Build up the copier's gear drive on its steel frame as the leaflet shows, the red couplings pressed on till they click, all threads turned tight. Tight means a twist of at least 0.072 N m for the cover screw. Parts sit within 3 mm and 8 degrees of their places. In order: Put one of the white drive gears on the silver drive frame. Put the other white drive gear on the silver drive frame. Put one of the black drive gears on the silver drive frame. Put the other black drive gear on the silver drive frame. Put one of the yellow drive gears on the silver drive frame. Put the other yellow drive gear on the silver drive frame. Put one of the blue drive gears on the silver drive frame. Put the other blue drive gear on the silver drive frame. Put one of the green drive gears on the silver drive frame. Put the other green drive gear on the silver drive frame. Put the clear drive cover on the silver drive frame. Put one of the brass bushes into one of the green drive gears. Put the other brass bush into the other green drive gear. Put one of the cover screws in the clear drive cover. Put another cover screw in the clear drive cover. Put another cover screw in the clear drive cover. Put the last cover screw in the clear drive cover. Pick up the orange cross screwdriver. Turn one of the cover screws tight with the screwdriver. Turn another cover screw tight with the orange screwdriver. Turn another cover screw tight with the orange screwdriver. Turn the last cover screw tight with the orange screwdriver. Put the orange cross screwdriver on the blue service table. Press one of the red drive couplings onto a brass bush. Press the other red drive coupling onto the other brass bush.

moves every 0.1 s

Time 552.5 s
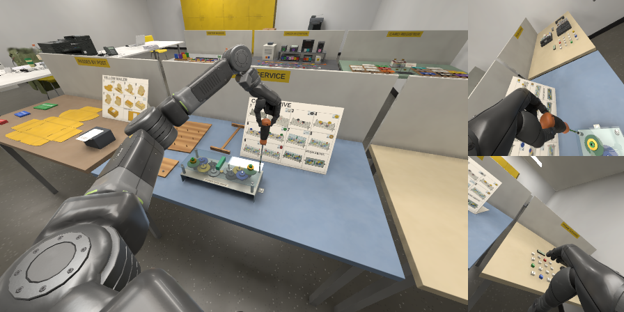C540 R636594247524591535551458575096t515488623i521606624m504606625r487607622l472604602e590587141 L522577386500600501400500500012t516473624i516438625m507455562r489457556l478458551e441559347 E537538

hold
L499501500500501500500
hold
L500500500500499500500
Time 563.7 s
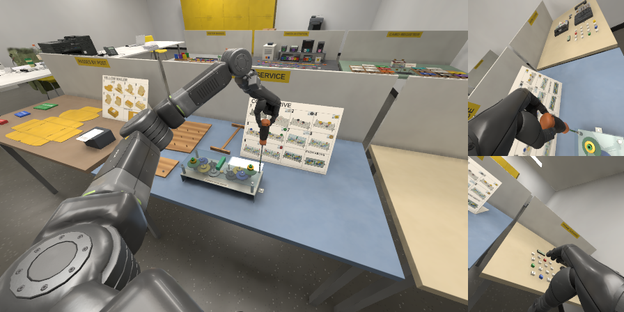C540 R636594247524591535551458575096t515488623i521606624m504606625r487607622l472604602e590587141 L522577387499600500401499486012t516474624i515439626m507455562r489457556l478458551e440560347 E537538

L501497499500517499500
L499496500500497500500
L499497501499487500500t500490498
L498498501500477500500
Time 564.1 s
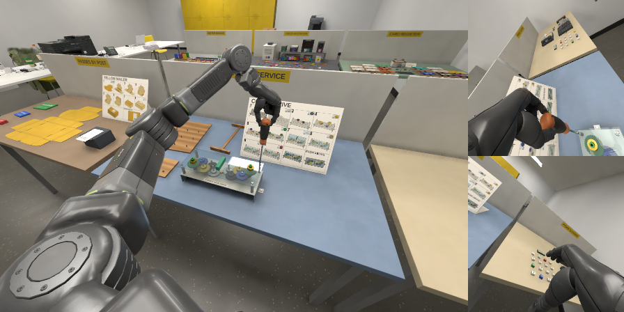C540 R636594247524591535551458575096t515488623i521606624m504606625r487607622l472604602e590587141 L522577387499600500400499493012t515474624i515439626m507455562r489457556l478458551e441560347 E537538

L498499502500468500500
L497499503500458500500
L497500503500450500500e488491498
L496501502500445500500
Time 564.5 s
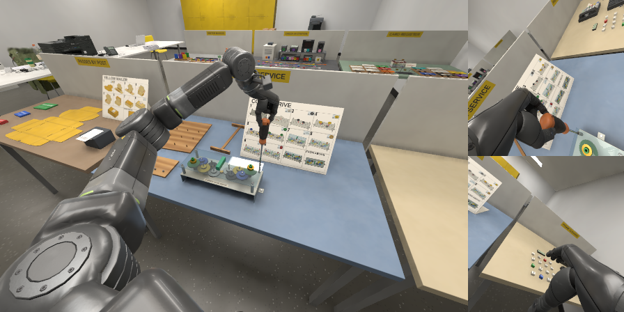C540 R636594247524591535551458575096t515488623i521606624m504606625r487607622l472604602e590587141 L521577388499600500419499442012t515474624i515439626m507455562r489457556l478458551e436558346 E537538

L495500502500440500500
L496500501500438500500
L496501500500437500500e535490504
L497501499500459501500
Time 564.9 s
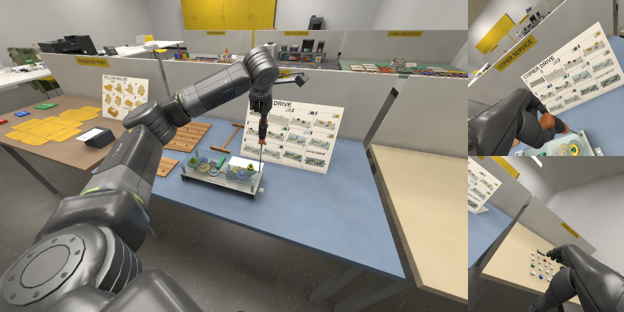C540 R636593247524591535551458575096t515488623i521606624m504606625r487607622l472604602e590587141 L519577388500600500490500400012t515474624i515439626m507455562r489457556l478458551e444555348 E537538

L500502500500505501500
L502502501499543501500
L502501500499560500500
L503501499499563499500
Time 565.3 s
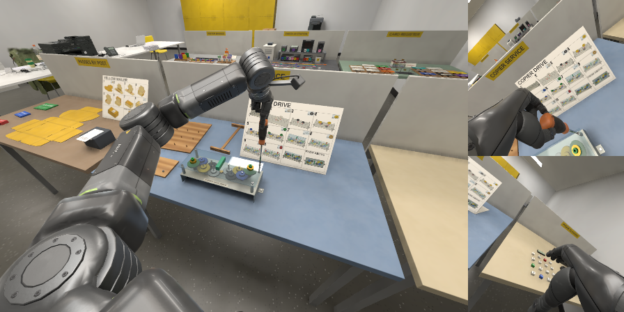C540 R636594247524591535551458575096t515488623i521606624m504606625r487607622l472604602e590587141 L520577388499600500455499411012t515474624i515439625m507455562r489457556l478458551e438556347 E537538

L504501498500561499500
L504501497500559499500
L503501497500557499500
L503500497499554499500
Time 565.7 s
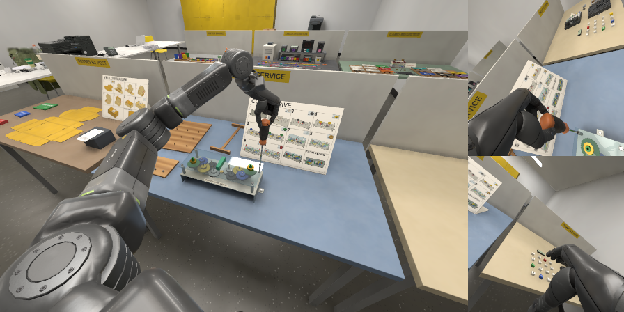C540 R636594247524591535551458575096t515488623i521606624m504606625r487607622l472604602e590587141 L522577387499600501404499473012t515474624i515439625m507455562r489457556l478458551e437559347 E537538

L502500497499535499500
L501500498500515499500
L499500499500503499500
hold
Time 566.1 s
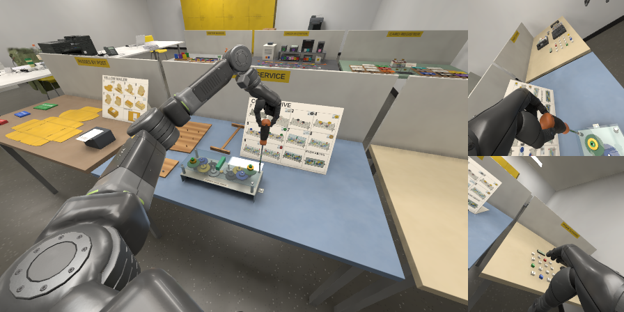C540 R636594247524591535551458575096t515488623i521606624m504606625r487607622l472604602e590587141 L522577386500600501400500504012t515474624i515439626m507455562r489457556l478458551e442560347 E537538

hold
L500498501500498500500
L500497501500495500500
L499497501500490500500
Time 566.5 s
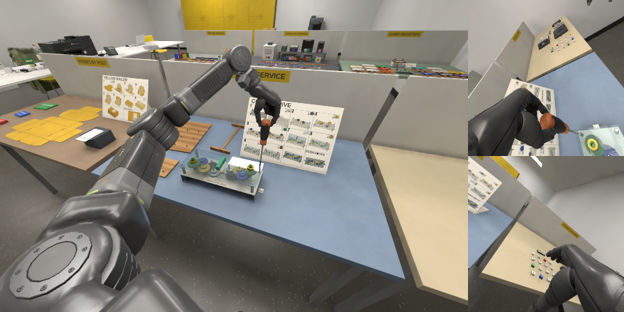C540 R636594247524591535551458575096t515488623i521606624m504606625r487607622l472604602e590587141 L522577386500600501400500500012t515474624i515439626m507455562r489457556l478458551e442560347 E537538

L499497501500485500500
L498498502500475500500
L497499502500465500500
L497500502500454500500
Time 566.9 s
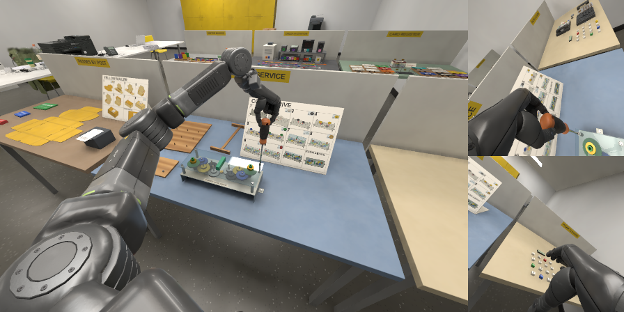C540 R636594247524591535551458575096t515488623i521606624m504606625r487607622l472604602e590587141 L522577387499600500405500468012t515474624i515439626m507455562r489457556l478458551e437560347 E537538

L497500503500447500500
L496500502500441500500
L495500502500438500500
L495501501500438500500
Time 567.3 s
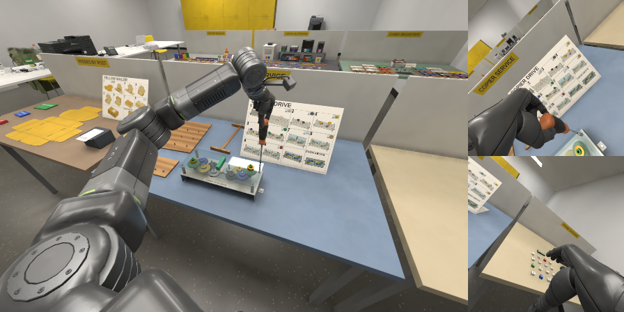C540 R636594247524591535551458575096t515488623i521606624m504606625r487607622l472604602e591587141 L520577388500600500457500410012t515474624i515439626m507455562r489457556l478458551e438558347 E537538

L496501500500441500500
L499502500500477501500
L502502500499522501500e486501499
L502501500499553501500
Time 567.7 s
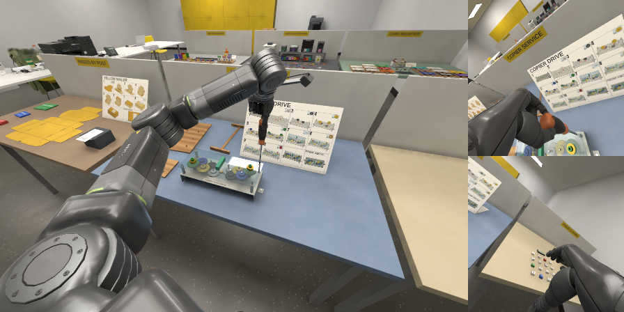C540 R636594247524591535551458575096t515488623i521606624m504606625r487607622l472604602e590587141 L519577388499600500488500401012t515474624i515439626m507455562r489457556l478458551e443556348 E537538

L501501499499562500500
L503501499500562499500
L504501498500560499500
L504501497500559499500
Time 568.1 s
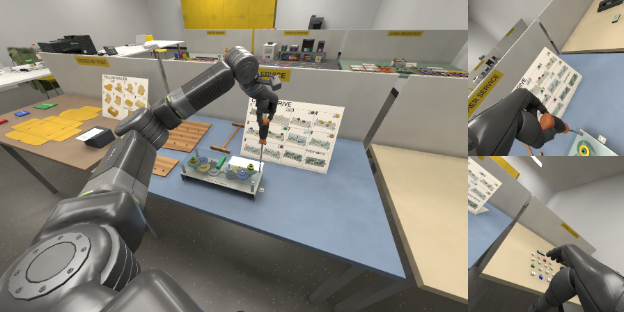C540 R636593246524591535551457575096t515488623i521606624m504606625r487607622l472604602e591587141 L521577387499600501417499444012t515474624i515439625m507455562r489457556l478458551e436559346 E537538

L503501497499557499500
L502500497499545499500
L501498498
L500497500500503500500
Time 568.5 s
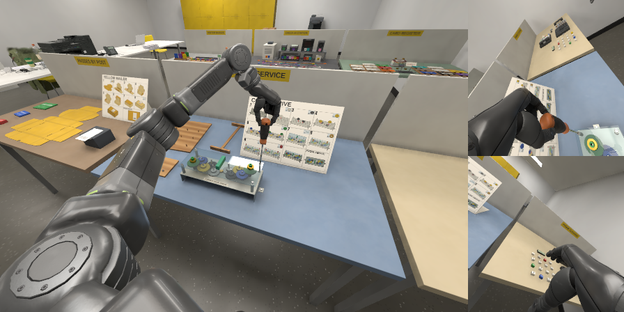C540 R636593246524591535551458575096t515488623i521606624m504606625r487607622l472604602e590587141 L522577386500600501400500500012t515474624i515439626m507455562r489457556l478458551e442560347 E537538

L499497501500490500500
L499497501500481500500
L498499501500471500500
L497500502500461500500
